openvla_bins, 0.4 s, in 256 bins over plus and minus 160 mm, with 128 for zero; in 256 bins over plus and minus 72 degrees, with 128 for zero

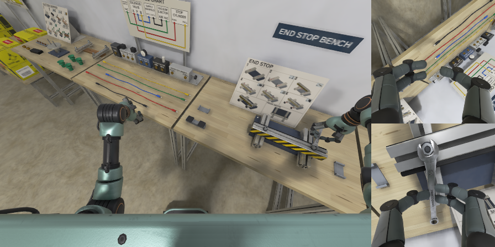R 647 66 690, -6 53 85, -75 -58 31, 7, tips 0 -14 130, 12 11 131, -12 10 131. L -251 -67 705, -2 -15 99, -50 -85 -14, 23, tips 0 21 130, 12 -19 131, -12 -19 130. Base. Head 0 54. Camera 1572, 0 -58 -81

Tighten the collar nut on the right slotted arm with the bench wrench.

139 138 121 127 145 153 0 128 128 128 128 128 128 128 128 128 128 128 128 128 128 128 46 128 128 128 128 128 128 128 128 128 128 128 128 128 128
